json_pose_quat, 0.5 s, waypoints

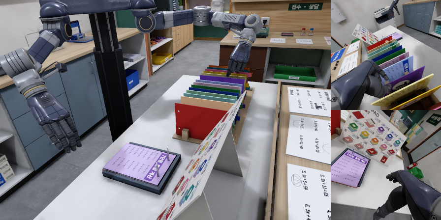R 710 -159 188, 0 0 -100, 81 58 0, 96, tips 15 -12 123, 21 106 124, 4 106 125, -13 107 122, -28 104 102. L 409 520 177, -18 -21 -96, -77 64 0, 3, tips 15 -34 124, 16 -61 125, 6 -43 74, -10 -40 66, -21 -39 60. Base. Camera 1318 5 562, -85 19 -48, 25 97 -6
{"right": {"position": [0.710, -0.159, 0.188], "rotation": [0.002, -0.457, -0.890, 0.000], "gripper": 0.096, "thumb": [0.015, -0.012, 0.123], "index": [0.021, 0.106, 0.124], "middle": [0.004, 0.106, 0.125], "ring": [-0.013, 0.107, 0.122], "little": [-0.028, 0.104, 0.102]}, "left": {"position": [0.409, 0.520, 0.177], "rotation": [0.126, 0.422, -0.896, 0.058], "gripper": 0.003, "thumb": [0.015, -0.034, 0.124], "index": [0.016, -0.061, 0.125], "middle": [0.006, -0.043, 0.074], "ring": [-0.010, -0.040, 0.066], "little": [-0.021, -0.039, 0.060]}, "base": [0.000, 0.000, 0.000]}

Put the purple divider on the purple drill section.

{"left": {"position": [0.409, 0.518, 0.150], "thumb": [0.015, -0.033, 0.124], "index": [0.015, -0.061, 0.124], "ring": [-0.010, -0.041, 0.065]}}
